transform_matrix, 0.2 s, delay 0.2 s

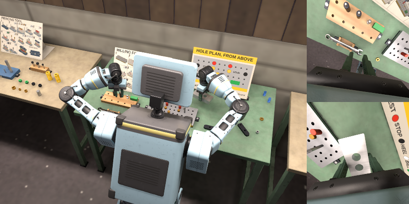R 579 -169 101, 0 0 -100, 94 -34 0, 56. L 379 337 166, 0 0 -100, 24 -97 0, 29. Base. Camera -763 -315 1468, 64 24 -73, 31 -95 -4
right matrix: 0.336 0.942 0.000 0.579 0.942 -0.336 0.003 -0.169 0.003 -0.001 -1.000 0.101; gripper: 0.056
left matrix: 0.971 0.241 0.003 0.379 0.241 -0.971 -0.001 0.337 0.003 0.001 -1.000 0.166; gripper: 0.029
base: 0.000 0.000 0.000

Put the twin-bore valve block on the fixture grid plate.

right matrix: 0.220 0.976 -0.001 0.537 0.976 -0.220 0.002 -0.102 0.002 -0.001 -1.000 0.133; gripper: 0.046
left matrix: 0.971 0.240 0.002 0.378 0.240 -0.971 -0.001 0.338 0.001 0.001 -1.000 0.166
